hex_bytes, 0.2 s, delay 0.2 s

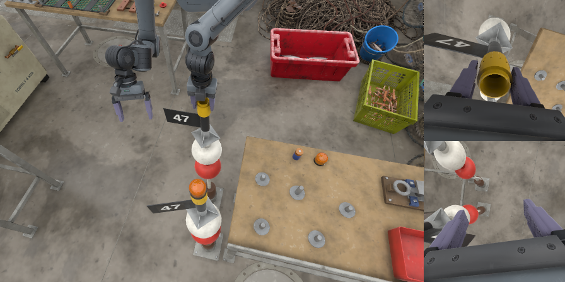R -286 698 522, 5 90 -43, -100 0 -10, 94. L -41 697 569, 0 100 0, 99 0 -15, 55. Base. Camera 1808, -1 86 51, 100 1 0

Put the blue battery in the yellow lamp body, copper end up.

8008008008008008000007FD7FF7A28008008003AD800800800
